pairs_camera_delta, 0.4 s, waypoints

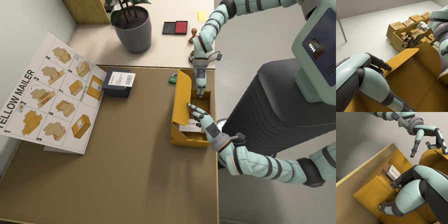R 142 -81 723, 4 62 79, -13 78 -61, 16, tips 13 19 104, 13 59 105, 6 36 61. L 91 11 576, -49 -30 82, 42 74 53, 58, tips 12 10 103, 13 -85 105, 5 -36 62. Base. Camera 680, -7 -43 -90

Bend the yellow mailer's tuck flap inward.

R: position x=+1 y=+4 z=+9 rotation rx=+0.2 ry=+0.6 rz=-0.2 grip=+1 thumb thumb_x=+0 thumb_y=-1 thumb_z=+0 index index_x=+0 index_y=+0 index_z=+0 middle middle_x=+0 middle_y=+0 middle_z=+8 | L: position x=-2 y=+0 z=-1 rotation rx=-0.3 ry=+0.3 rz=-0.2 grip=-2 thumb thumb_x=+0 thumb_y=+0 thumb_z=+0 index index_x=-1 index_y=+1 index_z=+1 middle middle_x=+0 middle_y=+0 middle_z=+1 | base forward=+0 left=+0 turn_left=+0.0
